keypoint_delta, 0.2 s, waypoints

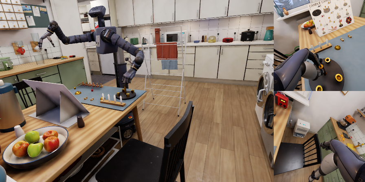R -873 83 1593, 0 100 0, -85 0 -53, 96, tips 15 -12 123, 21 106 124, 4 106 125, -13 107 122, -28 104 102. L -127 403 1243, -32 93 19, 50 0 87, 8, tips 14 -34 124, 24 -56 126, 6 -56 126, -10 -40 59, -21 -40 54. Base. Camera 1270, -3 35 93, 100 7 0

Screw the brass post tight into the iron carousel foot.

R500500499 L483500484535500518528500546t502483494i498510496m500510495r500499498l500499499 B500500500
